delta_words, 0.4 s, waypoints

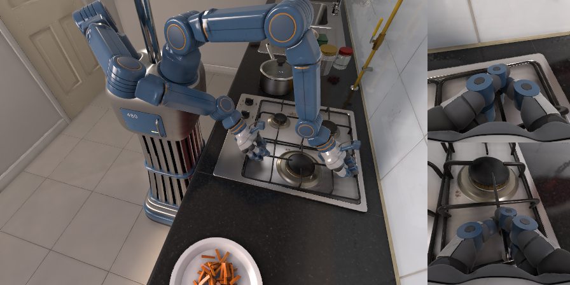R 157 645 505, 67 62 -40, -45 -9 -89, 0, tips 0 -7 114, 17 3 117, -15 10 120. L 432 648 423, 67 62 -41, -46 -10 -88, 0, tips 0 6 114, 20 6 111, -19 1 115. Camera 689, -2 76 65, 100 3 0

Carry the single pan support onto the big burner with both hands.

R up 1 near 2 cw 1 tipleft 1 open 1t500511491i487501499m507482488 L up 2 tipaway 0t499488492i496502499m506508494
